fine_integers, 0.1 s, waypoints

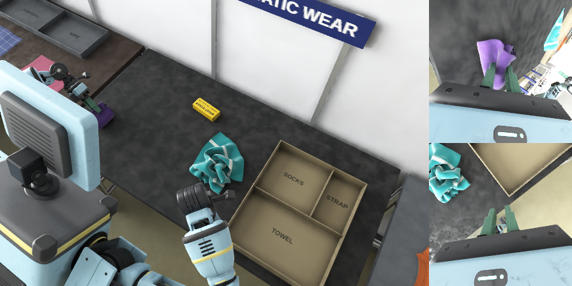R 361 -389 193, 22 -12 -97, -45 -90 1, 20. L 531 307 46, -2 -74 -68, -3 -68 74, 22. Base. Camera 76 -578 1184, 44 28 -85, 54 -84 0
36114,-38914,19269,29734,-6967,3692,2002,53072,30721,4635,23133,-424,-142,2173,0,0,0

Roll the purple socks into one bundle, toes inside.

36079,-38931,19273,29748,-7019,3700,2002,53072,30721,4635,23115,-418,-165,2379,36,-2,0
